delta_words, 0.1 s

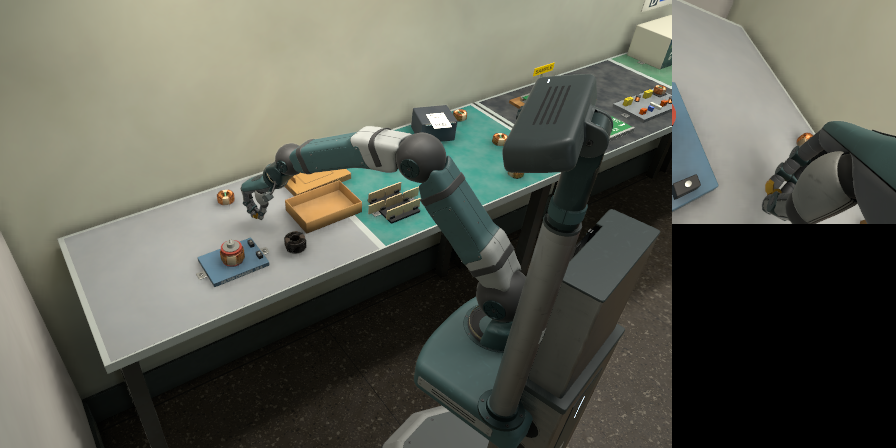R -205 991 1218, 0 100 0, -83 0 56, 5, tips 16 36 125, 21 56 126, 4 56 126. Base. Camera 1868, 0 64 76, 100 0 0

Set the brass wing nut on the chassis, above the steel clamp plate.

R left 7 up 41 near 18 ccw 2 close 5t500507498i499495499m501496498
